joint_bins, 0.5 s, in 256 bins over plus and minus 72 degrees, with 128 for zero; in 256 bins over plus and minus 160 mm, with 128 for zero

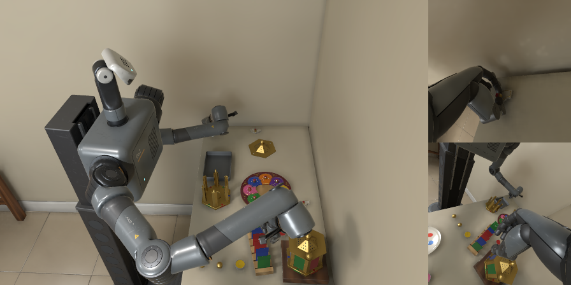R joints 65 59 -45 85 120 -98 -76, 561 -190 1085, 0 0 -100, -50 87 0, 21, tips 17 28 124, 25 66 125, 6 65 124, -13 40 66. L joints -22 14 23 103 -14 -102 107, 201 586 784, -1 0 -100, 71 -70 -1, 0, tips 18 -35 106, 25 -58 107, 6 -44 69, -13 -40 61. Torso joints 697. Base. Camera 591 -847 2050, -19 72 -67, 98 20 -6

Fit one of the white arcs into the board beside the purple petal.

128 128 128 128 128 128 128 57 128 128 128 128 128 128 128 128 128 128 128 128 128 129 129 135 128 122 125 0 128 127 127 128 129 128 128 128 124 128 127 126 128 128 128 128
